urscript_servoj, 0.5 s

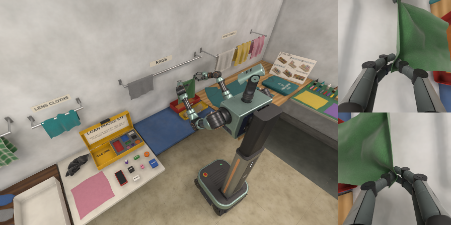R joints 38 -2 93 30 -68 -16, 740 -108 1117, 80 50 -35, 38 3 92, 0, tips 0 -6 146, 12 5 147, -12 5 148. L joints 34 -7 97 26 -68 -13, 722 85 1115, 80 -50 -32, -39 -3 -92, 0, tips 0 7 147, 12 -6 148, -12 -4 148. Torso joints 700. Base. Camera -457 884 2072, 63 -36 -69, -51 -86 -3
servoj([0.6657, -0.0421, 1.6193, 0.5236, -1.1871, -0.2746]) # right
rq_move(255) # right
set_thumb([0.000, -0.006, 0.146]) # right
set_index([0.012, 0.005, 0.147]) # right
set_middle([-0.012, 0.005, 0.148]) # right
servoj([0.6018, -0.1172, 1.6997, 0.4615, -1.1799, -0.2234]) # left
rq_move(255) # left
set_thumb([0.000, 0.007, 0.147]) # left
set_index([0.012, -0.006, 0.148]) # left
set_middle([-0.012, -0.004, 0.148]) # left
set_torso([0.700])
set_base([0.000, 0.000, 0.0000])

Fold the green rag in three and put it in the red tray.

servoj([0.7260, -0.0464, 1.4791, 0.5273, -1.1393, -0.3066]) # right
set_thumb([0.000, 0.007, 0.140]) # right
set_index([0.012, -0.005, 0.143]) # right
set_middle([-0.012, -0.006, 0.142]) # right
servoj([0.6574, -0.0944, 1.5683, 0.4932, -1.1266, -0.2401]) # left
set_thumb([0.000, -0.009, 0.140]) # left
set_index([0.012, 0.008, 0.142]) # left
set_middle([-0.012, 0.006, 0.143]) # left
set_base([0.000, 0.000, -0.0002])
